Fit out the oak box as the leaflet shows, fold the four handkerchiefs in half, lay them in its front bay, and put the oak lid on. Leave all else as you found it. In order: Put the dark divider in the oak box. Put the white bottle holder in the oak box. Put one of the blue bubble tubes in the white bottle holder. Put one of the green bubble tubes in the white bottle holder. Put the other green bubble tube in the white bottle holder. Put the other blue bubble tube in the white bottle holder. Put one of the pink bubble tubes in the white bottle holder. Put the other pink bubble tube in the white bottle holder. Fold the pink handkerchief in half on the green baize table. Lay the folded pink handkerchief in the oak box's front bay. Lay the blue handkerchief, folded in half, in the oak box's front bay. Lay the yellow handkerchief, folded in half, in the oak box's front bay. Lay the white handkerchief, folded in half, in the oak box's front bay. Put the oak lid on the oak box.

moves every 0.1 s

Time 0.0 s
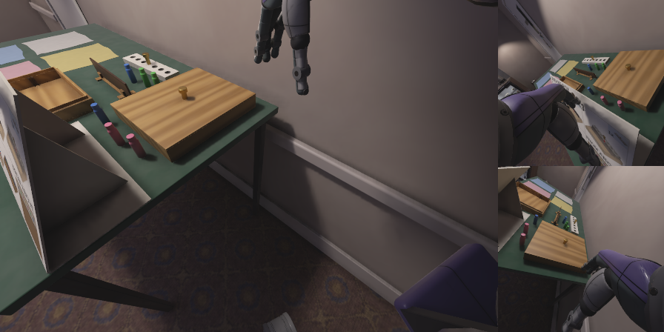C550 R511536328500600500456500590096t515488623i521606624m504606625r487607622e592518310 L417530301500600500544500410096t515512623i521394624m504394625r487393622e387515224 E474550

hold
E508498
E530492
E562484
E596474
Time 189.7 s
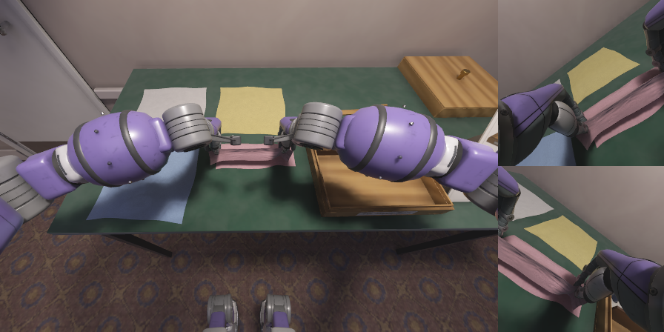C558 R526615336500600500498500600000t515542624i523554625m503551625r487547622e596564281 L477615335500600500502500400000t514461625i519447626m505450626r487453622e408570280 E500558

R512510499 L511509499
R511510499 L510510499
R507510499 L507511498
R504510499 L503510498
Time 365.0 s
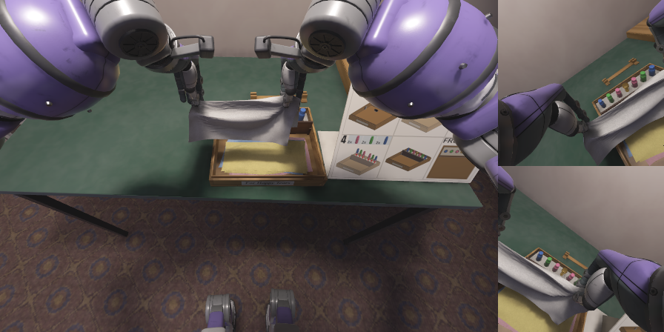C558 R520574340500600501500499600000t516534623i521546624m507545624r487547622e588552292 L470574340500600500501500400000t516459625i524448626m503454624r487453621e403549287 E500558

B494481500
B495483500
B496485500
B496488500
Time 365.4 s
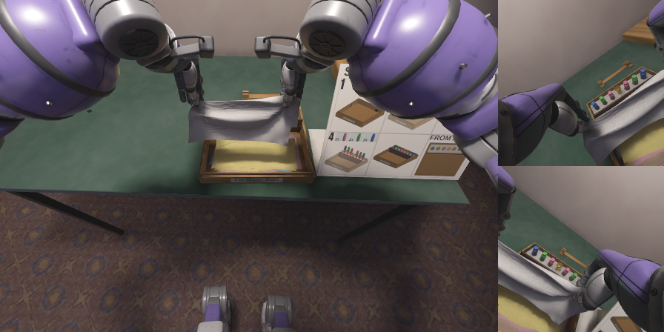C558 R520574340500600501499499600000t516534623i521546624m507545624r487547622e588552292 L470574340500600500501500400000t516459625i524448626m503454624r487453621e403549287 E500558

B497490500
B497493500
B498495500
B499497500
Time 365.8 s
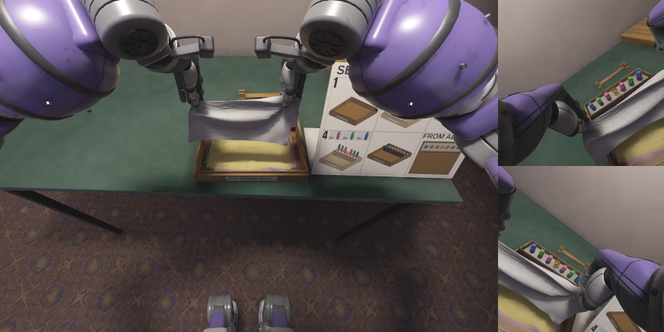C558 R520574340500600501499499600000t516534623i521546624m507545624r487547622e588552292 L470574340500600500501500400000t516459625i524448626m503454624r487453621e403549287 E500558

hold
hold
hold
hold
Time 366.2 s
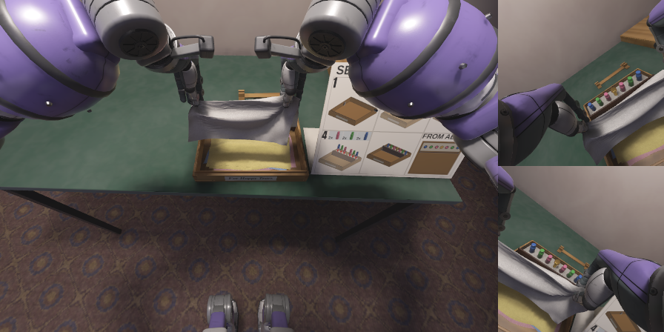C558 R520574340500600501500499600000t516534623i521546624m507545624r487547622e588552292 L470574340500600500501500400000t516459625i524448626m503454624r487453621e403549287 E500558

hold
hold
hold
R501503506 L501504505
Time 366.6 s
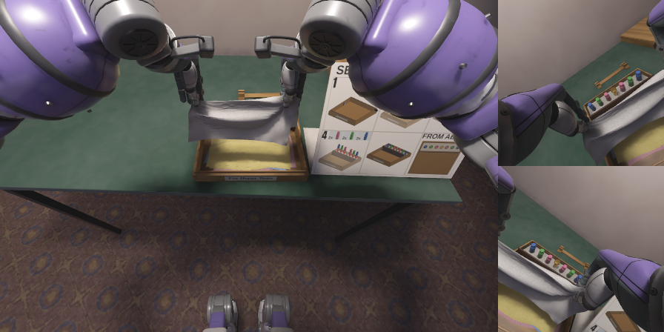C558 R520574340500600501499499600000t516534623i521546624m507545624r487547622e588552292 L470574340500600500501500400000t516459625i524448626m503454624r487453621e403549287 E500558

R502507512 L502508511
R503510518 L503513518
R503512522 L503515522
R504513523 L504516523
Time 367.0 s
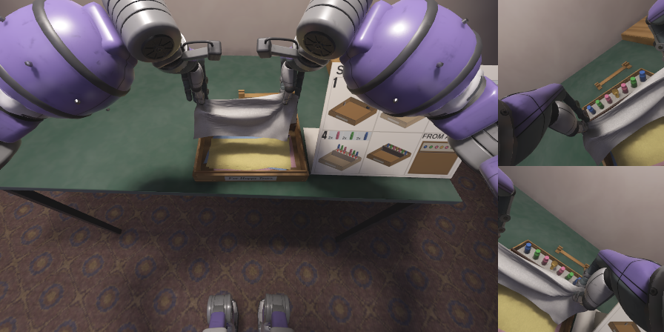C558 R522579348500600500499500600000t516534623i521546624m507545624r487547622e587553292 L471580348500600500501500400000t516459625i524448626m503454624r487453621e406551288 E500558

R504514524 L504517524
R504513524 L504517524
R503513524 L504517524
R503513523 L504517524
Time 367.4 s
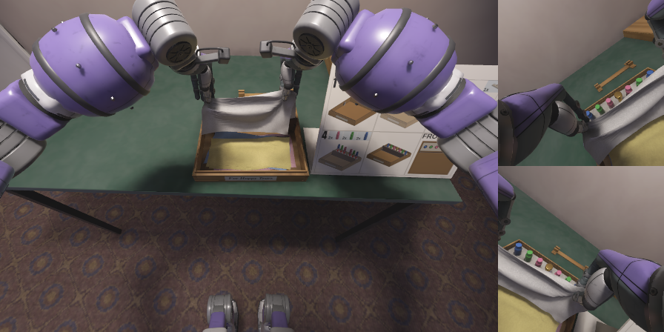C558 R523584358500600500499500600000t516534623i521546624m507545624r487547622e585555293 L473587358500600500501500400000t516459625i524448626m503454624r487453621e411554291 E500558

R504513523 L504517523
R504513522 L503517523
R503512520 L503516523e512501506
R502511514 L503515519
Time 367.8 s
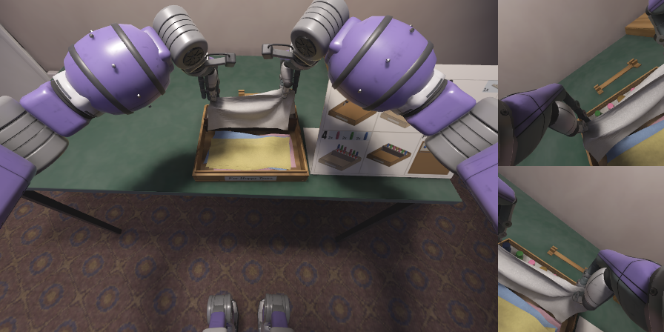C558 R524589366500600500499500600000t516534623i521546624m507545624r487547622e582556294 L474593366500600500501500400000t516459625i524448626m503454624r487453621e417555294 E500558

R501510508 L502512513
R500511505 L501512507
R500511504e500501500 L500512505
R500512503 L500514505
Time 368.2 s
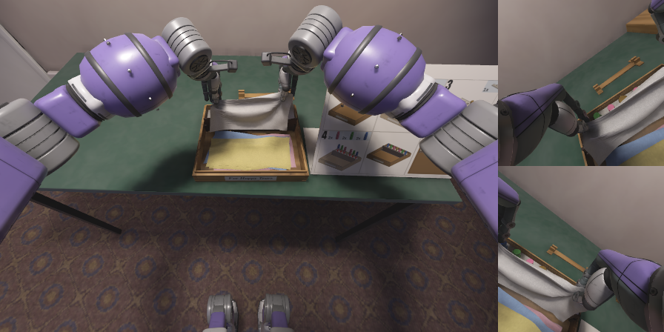C558 R524594369500600500499500600000t516534623i521546624m507545624r487547622e581557295 L475599371500600500501500400000t516459625i524448626m503454624r487453621e420557294 E500558

R501512502 L500513504
R500512498 L500513501
R500512493 L500512496
R500512489 L500511490
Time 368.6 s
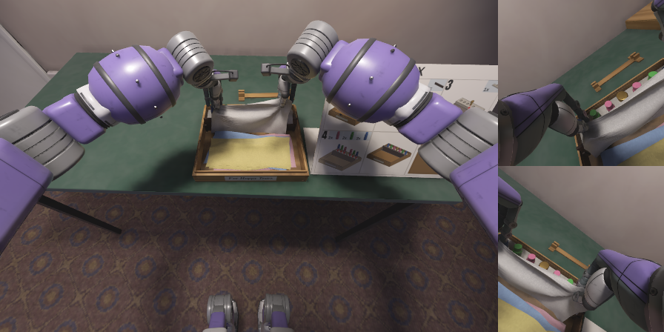C558 R525599368500600501499499600000t516534623i521546624m507545624r487547622e581559293 L475605370500600500501500400000t516459625i524448626m503454624r487453621e420559294 E500558

R500512487 L500509486
R500512486 L500507484
R500512486 L500507483
R500512486 L500507483
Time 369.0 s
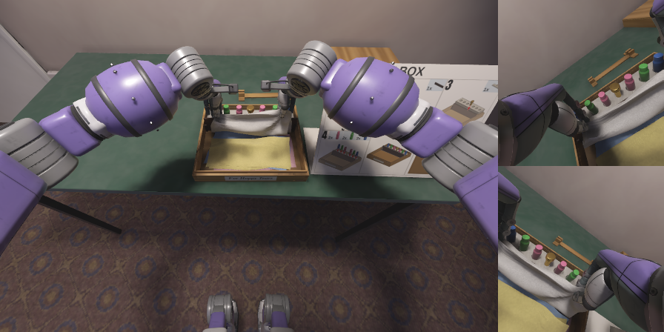C558 R525604362500600501499499600000t516534623i521546624m507545624r487547622e584563290 L475608364500600500501500400000t516459625i524448626m503454624r487453621e417562291 E500558

R500512486 L500508483
R500512486 L499508483e491502493
R500512487 L500508483
R500512488 L500509483
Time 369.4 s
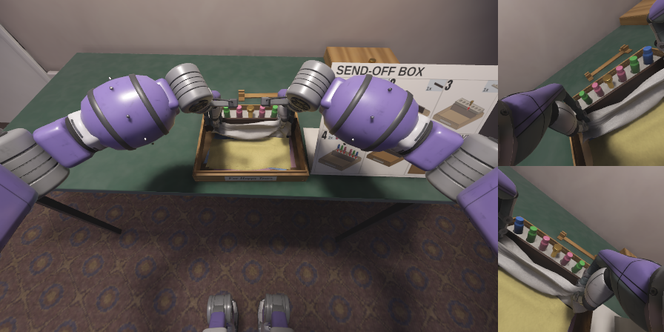C558 R525610356500600501500499600000t516534623i521546624m507545624r487547622e586566287 L475611357500600500501500400000t516459625i524448626m503454624r487453621e413564288 E500558

R500511489 L500510482499501500500
R500511490 L500510482
R500512490 L500510482
R500512490 L500510482
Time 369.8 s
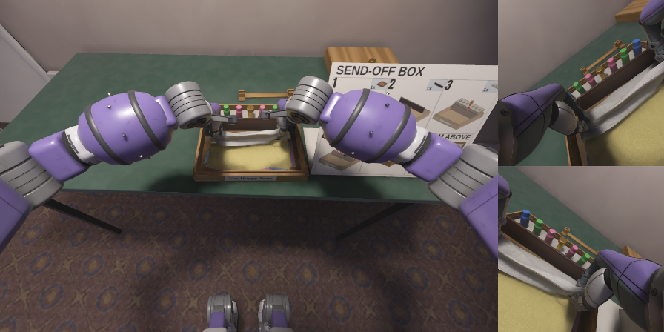C558 R525615352500600501499499600000t516534623i521546624m507545624r487547622e587568285 L475616349500600500500500400000t516459625i524448626m503454624r487453621e411567284 E500558

R500512490 L500510482
R500510490 L500510483
R500511489e504503495 L500511482
R500511490e504503495 L500511482
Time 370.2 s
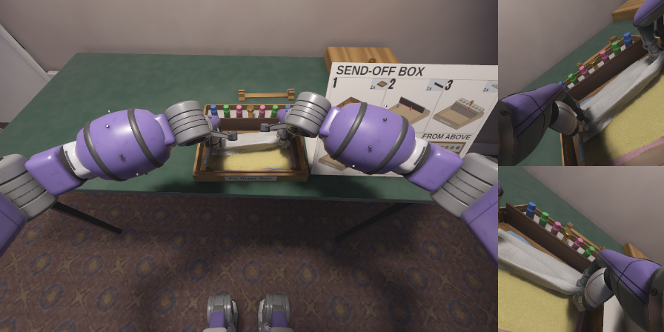C558 R525619348500600501500499600000t516534623i521546624m507545624r487547622e589571282 L475620341500600500500500400000t516459625i524448626m503454624r487453621e408569280 E500558

R500511491e503504495 L500510482
R500510491e502504495 L500508485
R500508493 L500506490
R500505496 L500504495
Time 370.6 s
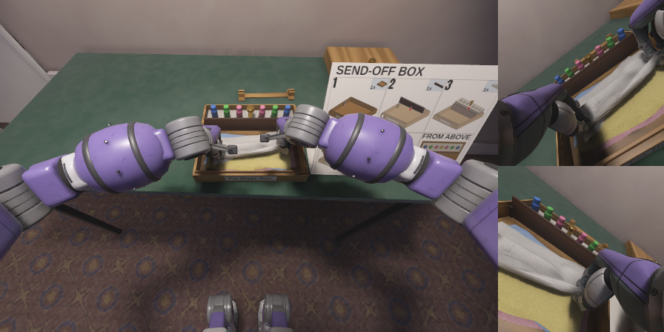C558 R524623344500600501500499600000t516534623i521546624m507545624r487547622e590572280 L475623336500600500500500400000t516459625i524448626m503454624r487453621e407571277 E500558

hold
hold
hold
hold
R500494500503500500500 L500493501503500500500
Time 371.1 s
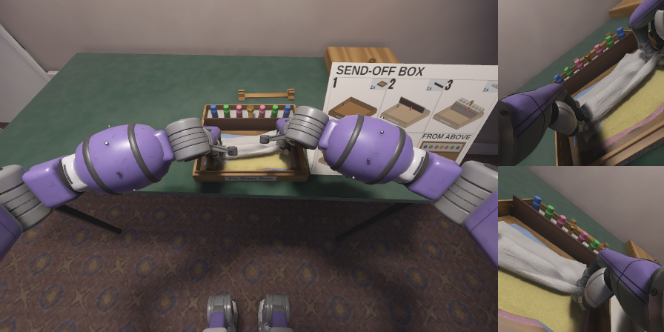C558 R524623344500600501500499600000t516534623i521546624m507545624r487547622e590572280 L475623336500600500500500400000t516459625i524448626m503454624r487453621e407572277 E500558

R501487500506500500500 L499486502506500500500
R501482499507500500500 L499480503509500500500e495494500
R500479499508500500500 L499478504510500500500e495493501
R500478500509500500500 L500478505510500500500
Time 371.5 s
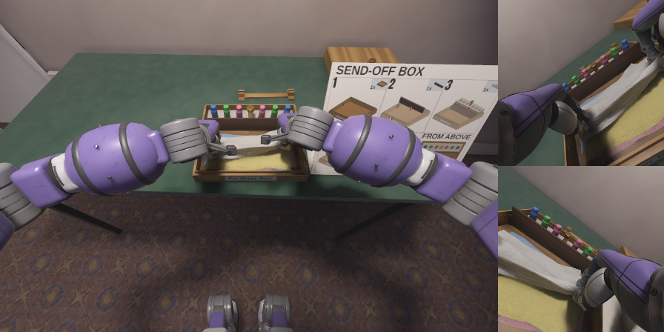C558 R525618344500600509499491600000t516534623i521546624m507545624r487547622e592571279 L475617337500600509500509400000t516459625i524448626m503454624r487453621e405570277 E500558

R501478501510501500500 L500478506510500500500
R501479502510500500500 L500478508511500500500
R500480503511500500500 L499479510511500500500
R500479505512500500500e504497498 L499479511512500500500
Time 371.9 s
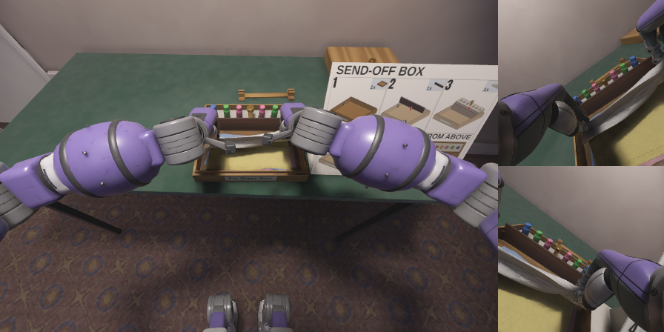C558 R525607346500597525500475597000t516534624i521546624m507545624r487547622e594571277 L475606341500596526500526404000t516459625i524448626m503454624r487453621e404569277 E500558

R500479506513500500500e504497499 L499480512513500500500
R501479508514500500500e504498498 L500481513513500500500
R501480508514500500500e503500498 L500481513513500500500
R501479508513500500500 L500480514513500500500
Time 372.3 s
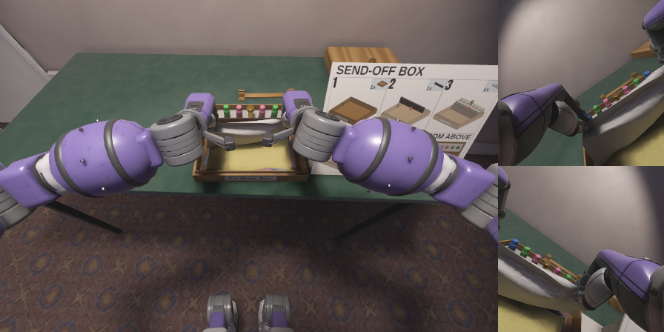C558 R525597350500590544500456590000t516534624i521546624m507545624r487547622e595570277 L475597347500590544500544410000t516459625i524448626m503454624r487453621e403568277 E500558

R501482507512500500500 L499482512512500500500
R500485506510500500500 L499485510510500500500
R500490504507500500500 L499490507507500500500e500497501
R500494502504500500500 L499495504
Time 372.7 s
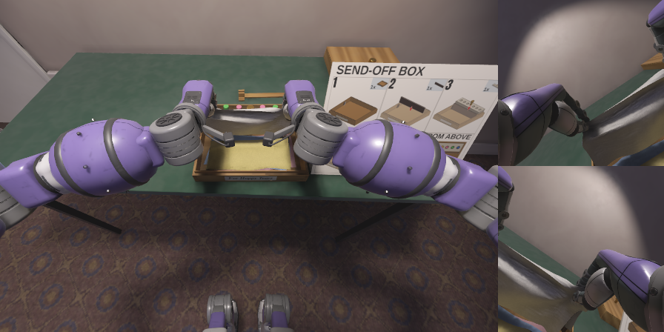C558 R525591352500583556500444583000t516534624i521546624m507545624r487547622e596570276 L474591352500583556500556417000t516459625i524448626m503454624r487453621e403568277 E500558

hold
hold
L500500500
hold
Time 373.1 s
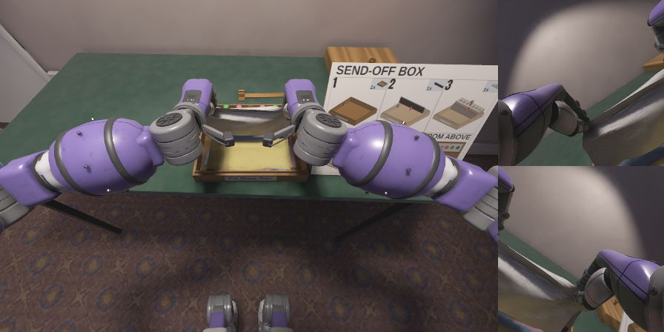C558 R525591353500582557500443582000t516534624i521546624m507545624r487547622e596570276 L474591352500582557500557418000t516459625i524448626m503454624r487453621e403568277 E500558

hold
hold
hold
hold
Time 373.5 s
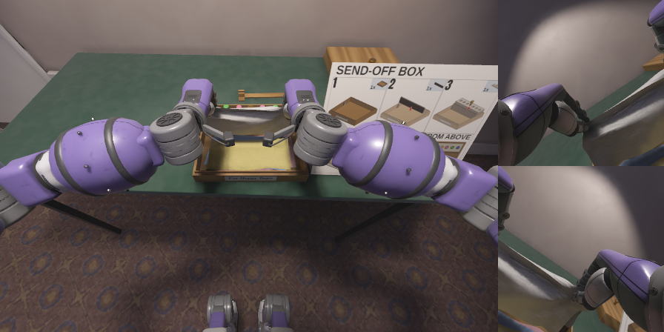C558 R525591353500582557500443582000t516534624i521546624m507545624r487547622e596570276 L474591352500582557500557418000t516459625i524448626m503454624r487453621e403568277 E500558

hold
hold
R501505504501500500500 L500504505502500500500
R501510509503500500500 L501508511503500500500
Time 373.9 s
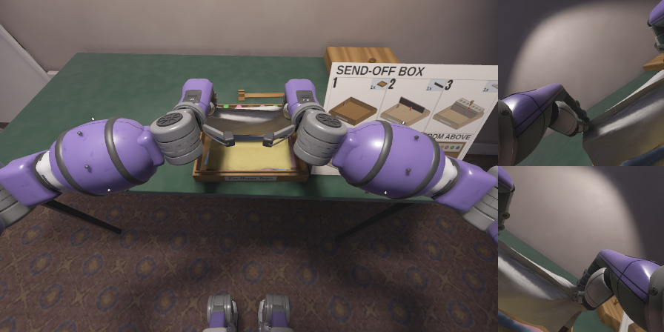C558 R525591353500582558500442582000t516534624i521546624m507545624r487547622e596571276 L474591353500582558500558418000t516459625i524448626m503454624r487453621e403568277 E500558

R502514512504500500500 L501511514503500500500
R502514513503500500500 L501510515503500500500
R501511513502500500500 L500507515503500500500
R500506514 L500505515
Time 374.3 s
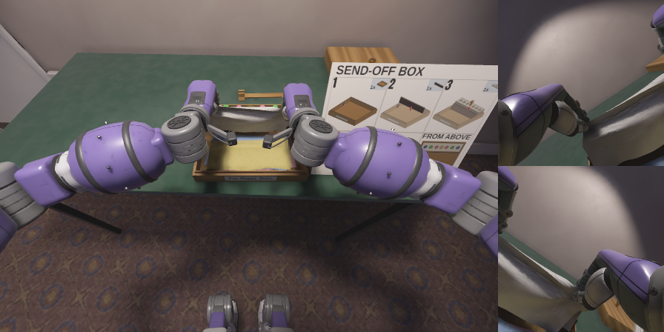C558 R526596359500579561500439579000t516534624i521546624m507545624r487547622e594573276 L475595359500579561500561421000t516459625i524448626m503454624r487453621e406570277 E500558

R500504514501500500500 L500504515
R501504513e497497506 L500504514
R501507509 L500506509e503499504
R500510504 L499509504e502500501
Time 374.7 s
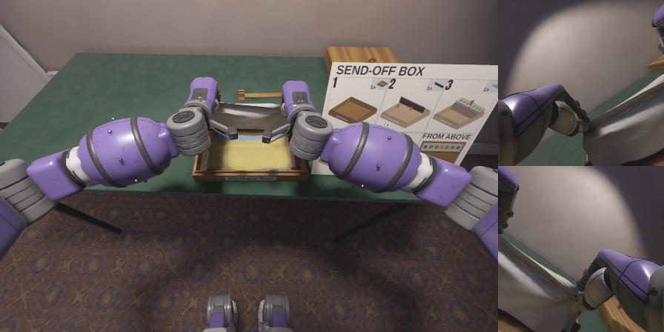C558 R526598364500579562500438579000t516534624i521546624m507545624r487547622e592573277 L475597365500579561500561421000t516459625i524448626m503454624r487453621e408570279 E500558

R500510499 L499510499e501503498
R500510497 L499510496e500504497
R500509495 L500509494
R500508493 L500508493
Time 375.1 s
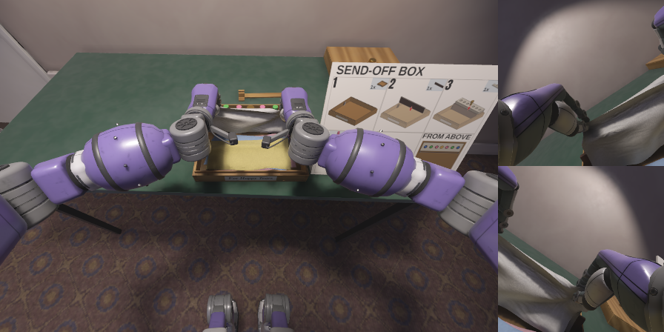C558 R526603363500579562500438579000t516534624i521546624m507545624r487547622e592574276 L475601364500579561500561421000t516459625i524448626m503454624r487453621e408572278 E500558

R501508493 L499508493
R501509494 L499508494
R500509495 L500509496
R500508496 L500508497
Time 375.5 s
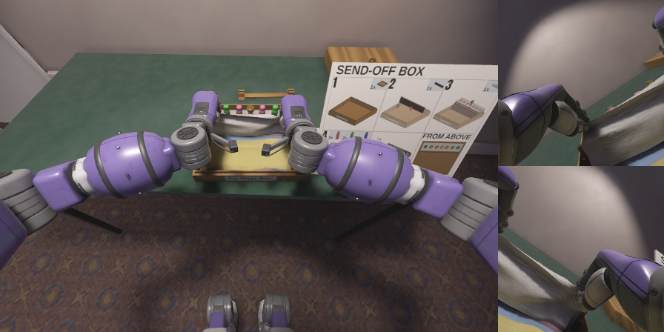C558 R526606360500579562500438579000t516534624i521546624m507545624r487547622e592576274 L475604361500579562500562421000t516459625i524448626m503454624r487453621e408574276 E500558

L500506498
hold
hold
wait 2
R500500497 L499501496499500500500
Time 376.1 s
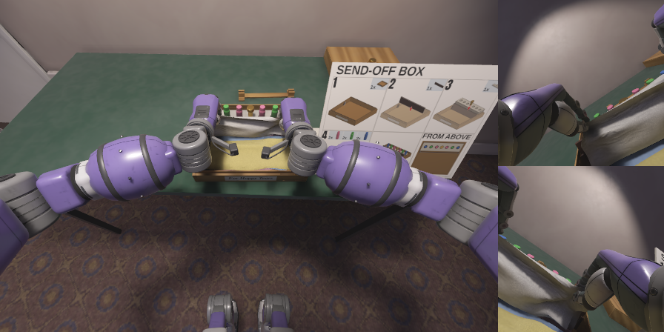C558 R526607360500579562500438579000t516534624i521546624m507545624r487547622e592577274 L475606361500579561500561421000t516459625i524448626m503454624r487453621e408574276 E500558

R500500494499500500500 L499502493
R501500492 L500503491498500500500
R501500492499500500500 L500503492498500500500
R501501492498500500500 L500504492498500500500
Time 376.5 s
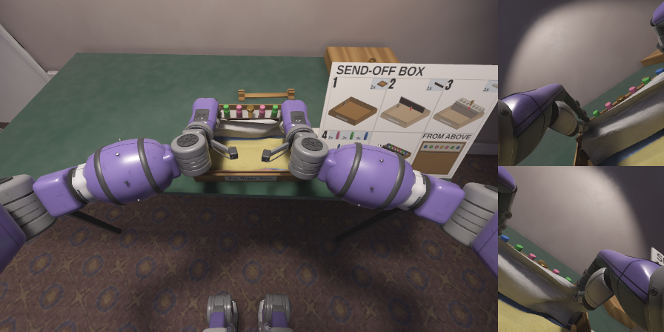C558 R526607357500579561500439579000t516534624i521546624m507545624r487547622e593577273 L475607358500580560500560420000t516459625i524448626m503454624r487453621e407575275 E500558

R500502492498500500500 L500504491498500500500
R500503493498500500500 L499504491498500500500
R500503493497500500500 L499503492498500500500
R501503493497500500500 L500503492498500500500e498498500
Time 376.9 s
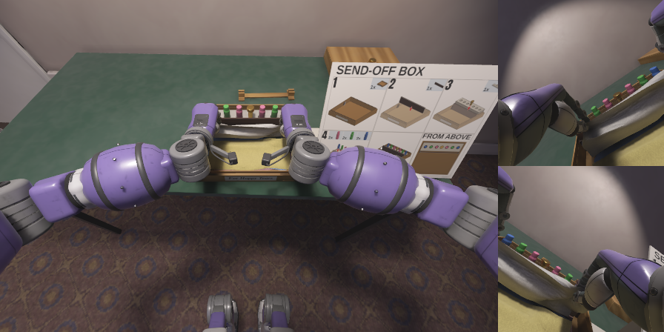C558 R526608354500582558500442582000t516534624i521546624m507545624r487547622e594577272 L475608354500582557500557418000t516459625i524448626m503454624r487453621e406575273 E500558

R501502494497500500500 L500503493498500500500
R500502497 L500501496
R500500499
hold
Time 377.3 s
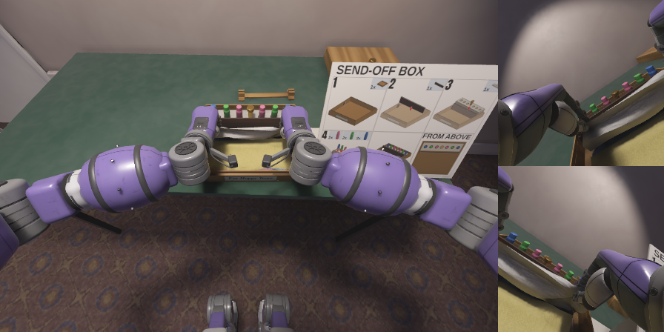C558 R526609352500583556500444583000t516534624i521546624m507545624r487547622e594577271 L475609352500583556500556417000t516459625i524448626m503454624r487453621e406575273 E500558

hold
hold
R500503497498500500500 L500503496497500501500
R500506493495500500500 L500505492495500501500
R500507491494500500500 L499506490494500500500
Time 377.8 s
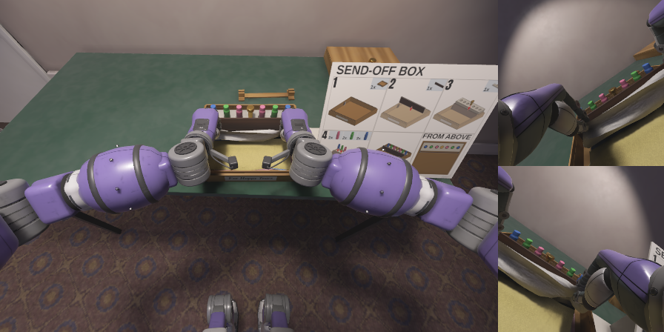C558 R526610350500585553500447585000t516534624i521546624m507545624r487547622e594577271 L475610350500585553500553415000t516459625i524448626m503454624r487453621e405575273 E500558

R500506492494500500500e502495502 L499507490493500500500
R500507492493500500500 L500507490493500500500
R501507492493500500500 L500507490493500500500
R501508492493500499500 L500508490493500500500
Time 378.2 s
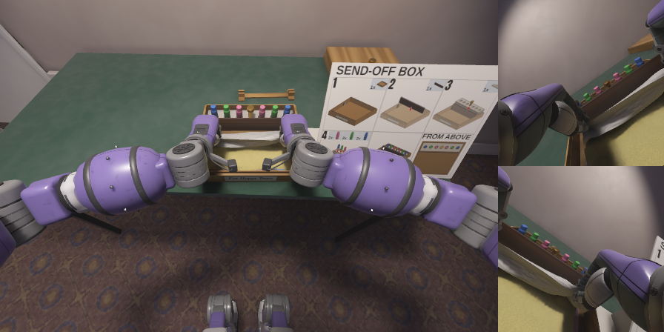C558 R526614346500590544500456590000t516534624i521546624m507545624r487547622e595576271 L475614345500590543500543410000t516459625i524448626m503454624r487453621e405574272 E500558

R500507493493500500500 L500507491493500500500
R500507494492500500500 L499507492493500500500
R500508495492500500500 L499508494492500500500
R500508495492500500500 L500508495492500500500
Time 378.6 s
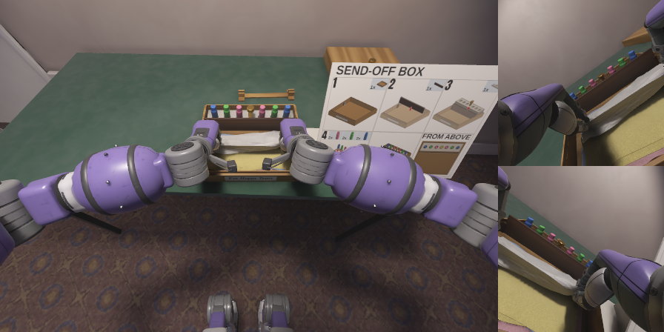C558 R526618343500594533500467594000t516534624i521546624m507545624r487547622e595576272 L475617341500594533500533406000t516459625i524448626m503454624r487453621e404574272 E500558

R500508495492500500500 L500509495492500500500
R500508496492500500500 L500508494492500500500
R500508496492500500500 L500508494492500500500
R500507496493500500500 L500508495493500500500
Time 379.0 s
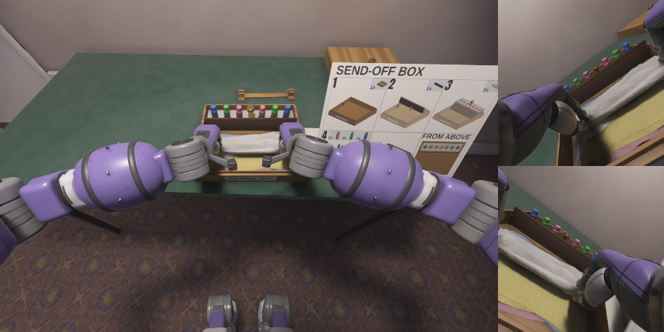C558 R526621341500597522500478597000t516534624i521546624m507545624r487547622e594575273 L475621339500598522500522402000t516458625i524448626m503454624r487453621e405574273 E500558

R500507496493500500500 L500507496494500500500e501497504
L500504498496500501500
L499502499
hold
hold
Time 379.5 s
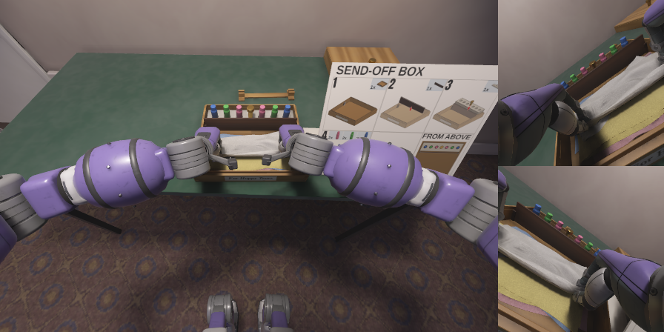C558 R526622340500598518500482598000t516534624i521546624m507545625r487547622e594575274 L475623338500598518500518402000t516458625i524448626m503454624r487453621e405573274 E500558

hold
R501501499499500500500t502524491i498487494m498494497r500501500 L500500499499500500500t502473487i495516493m502506497r500499501
R501500498t501514495i500497498m497503499r500507500 L500500498t501486494i496507496m501498499r500493501
R501500497499500500500t499502500i500511502m498512501r499516502 L500500498499500500500t500504499i499494499m501488501r500487501
R500500497t499496501i500512501m499514501r500512500 L499500498t500512500i502492499m501486501r500486500
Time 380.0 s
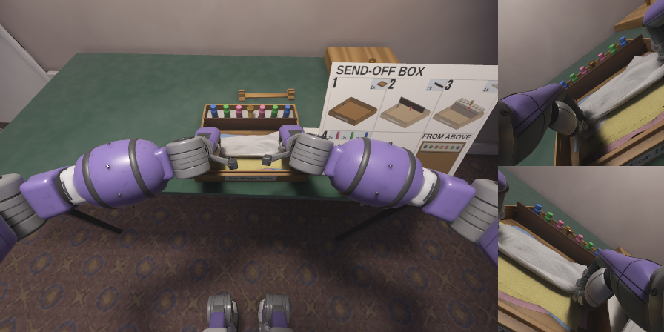C558 R526623339500599516500484599000t515535624i522548625m505549624r487554622e594575273 L475623337500599516500516401000t516457624i521443626m503450624r487447622e405573274 E500558

R500500497499500500500t499495501i499518501m499513501r501507499 L499499497499500500500t499515501i500492499m501485501r500490500
R500499497498499500500i499510499m499508501r501504499 L500499497t499511501i500494500
R500499497t500498500i500507499m499505500 L501499498499500500500t500504500i500498500m500496500
R500499497499500500500i500501500m500502500 L501500498498500500500m500499500
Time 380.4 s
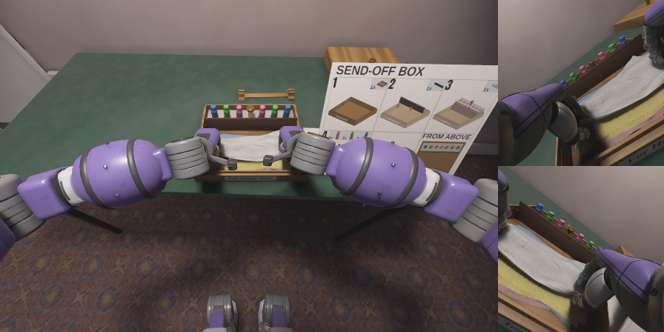C558 R526622338500599515500485599017t515530624i521563625m504563626r488563622e595575273 L475622336500599515500515401019t515471624i521436625m504436625r487437622e405573274 E500558

R500500497 L500499497t500499500m500501500
R500499497499500500500 L500499497499500500500
R500499497498500500500 L500498497499500500500
R500497498 L500497498
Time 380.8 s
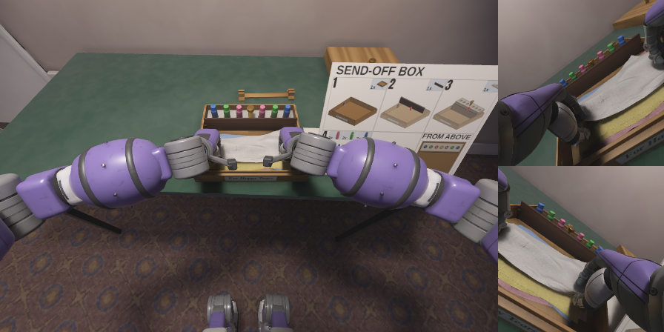C558 R526622336500599513500487599018t515530624i521563626m504563625r488564622e595574273 L475622334500599513500513401018t515470624i521436625m504437625r487437622e405573274 E500558

R500493498 L500493498499500500500
R500488498e502493504 L500488498
R500485499 L500485500499500500500
R500483500499500500500 L500483502499500500500
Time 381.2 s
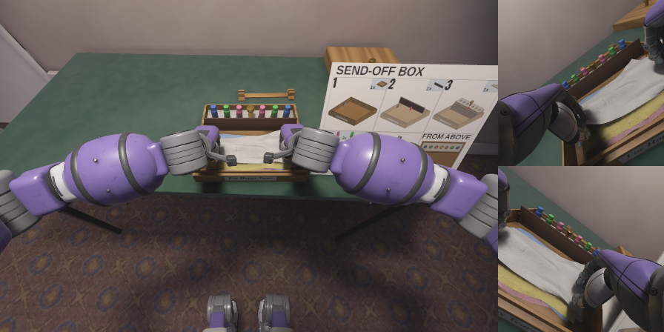C558 R526618336500599513500487599018t515530624i521563626m504563625r488564622e596572274 L475618334500599512500512401018t515470624i521436625m504437625r487437622e404571275 E500558

R500480503496500500500 L500480505497500500500
R500475506494500500500 L500476508494500500500
R499474507493500500500 L500474510493500500500e503484515
R500475507494500500500 L500475510494500500500e503484515
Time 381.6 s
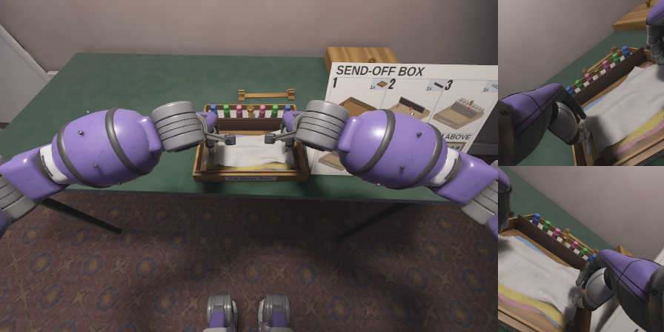C558 R526608337500600505500495600018t515530624i521563626m504563625r488564622e595568279 L475608336500600505500505400018t515470624i521436625m504437625r487437622e405566279 E500558

R500479506495500500500 L500480508495500500500
R500485503496500500500 L501486505496500500500
R500492502 L500492502
hold
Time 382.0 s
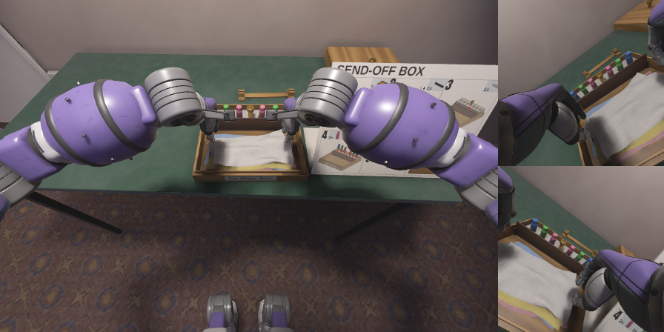C558 R526601339500600500500500600018t515530624i521563626m504563625r488564622e594565282 L475601339500600500500500400018t515470624i521436625m504437625r487437622e406562283 E500558

R500500500
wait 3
Lt500501501i500498501
Lt499510502i499488503m500508494r501503497
Lt499525502i497473502m501518477r502518483
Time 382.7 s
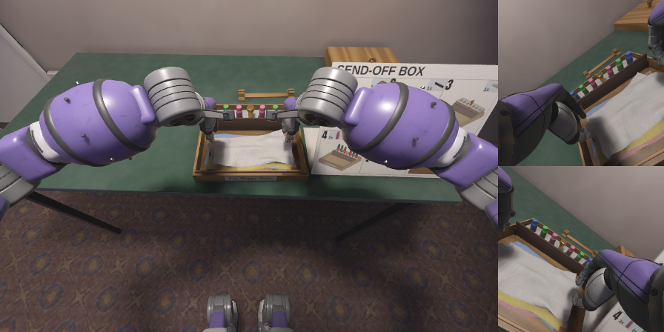C558 R526601339500600500500500600018t515530624i521563626m504563625r488564622e594565282 L475601339500600500500500400021t515472625i521432627m504439624r487438621e406562283 E500558

Lt500534499i495467498m502517462r503525462
Lt501532496i495471495m502509461r502517457
Lm501503476r501505464
Lt500510498r500500484
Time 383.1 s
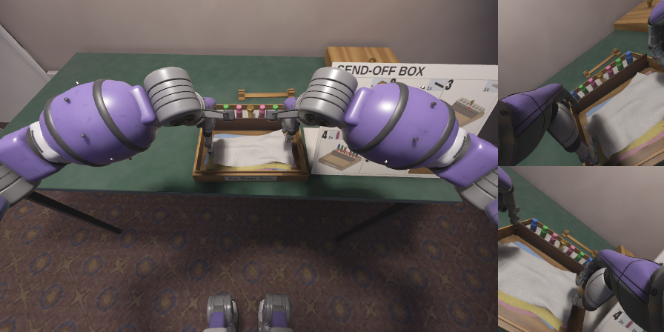C558 R526601339500600500500500600018t515530624i521563626m504563625r488564622e594565282 L475601339500600500500500400067t515509624i515396624m506456580r490461575e406562283 E500558

Lm500501494r500501494
Lr500499497
R500499500 L501500500t500493502i500508502
R502495499501500500500 L504500500500501500500t500490502i500512502
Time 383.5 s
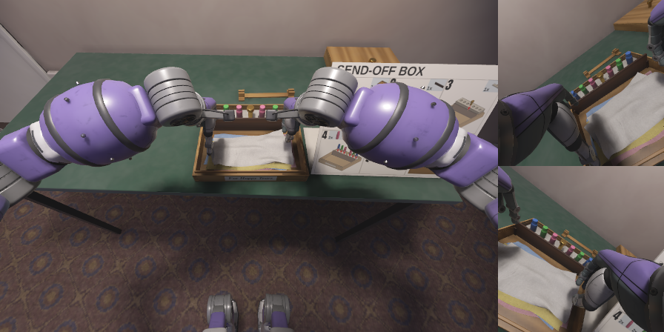C558 R526601339500600500500500600018t515530624i521563626m504563625r488564622e594565282 L475601339500600500500500400070t515511623i515396624m506457574r490460567e406562283 E500558

R504488497502500500500 L509501501t500492501
R507480494503501499500e508489499 L515501501500502500500t500495500i500506500
R509473492503502499500 L519501500500504500500t500497500
R511466490504502500500 L524500500500505500500t500496500
